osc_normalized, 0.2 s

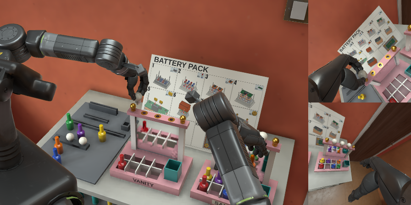R 459 -292 342, -1 0 -100, 96 -26 0, 96, tips 15 -12 123, 21 106 124, 4 106 125, -13 107 122, -28 104 102. L 541 143 289, 0 0 -100, -99 -11 0, 20, tips 16 -28 124, 23 -64 125, 6 -63 125, -10 -43 56, -22 -42 51. Camera -201 -626 1039, 59 55 -59, 68 -73 -1

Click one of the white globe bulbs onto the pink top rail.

[0.001, -0.003, -0.001, 0.000, 0.000, 0.000, -1.00, 0.000, 0.000, 0.000, 0.000, 0.000, 0.000, 0.000, 0.000, 0.000, 0.000, 0.000, 0.000, 0.000, 0.000, 0.000, 0.039, -0.075, -0.119, 0.000, 0.000, 0.000, 0.88, 0.000, 0.000, 0.000, 0.000, 0.000, 0.000, 0.000, 0.000, 0.000, 0.000, 0.000, 0.000, 0.000, 0.000, 0.000]
